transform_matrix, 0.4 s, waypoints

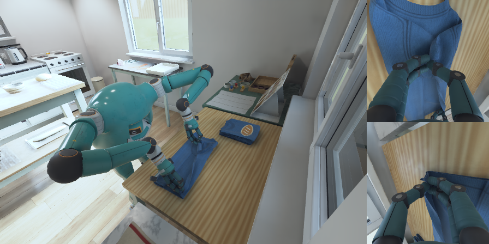R 532 -162 36, 67 -2 -74, -74 1 -67, 0, tips 0 -4 145, 12 7 146, -12 6 146. L 446 138 45, 39 -1 -92, 92 -2 39, 0, tips 0 6 145, 12 -4 146, -12 -5 146. Base. Camera 815 -514 687, -48 68 -56, 83 55 -5
right matrix: -0.021 -0.741 0.671 0.532 -1.000 0.013 -0.017 -0.162 0.004 -0.671 -0.741 0.036; gripper: 0.000; thumb: 0.000 -0.004 0.145; index: 0.012 0.007 0.146; middle: -0.012 0.006 0.146
left matrix: 0.022 0.922 0.387 0.446 1.000 -0.020 -0.010 0.138 -0.001 0.387 -0.922 0.045; gripper: 0.000; thumb: 0.000 0.006 0.145; index: 0.012 -0.004 0.146; middle: -0.012 -0.005 0.146
base: 0.000 0.000 0.000

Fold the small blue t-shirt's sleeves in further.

right matrix: -0.021 -0.816 0.577 0.522 -1.000 0.014 -0.017 -0.162 0.006 -0.577 -0.816 0.035; thumb: 0.000 0.027 0.123; index: 0.012 -0.018 0.132; middle: -0.012 -0.018 0.132
left matrix: 0.023 0.940 0.340 0.442 1.000 -0.020 -0.010 0.138 -0.002 0.340 -0.940 0.043; thumb: 0.000 -0.024 0.124; index: 0.012 0.020 0.132; middle: -0.012 0.019 0.132
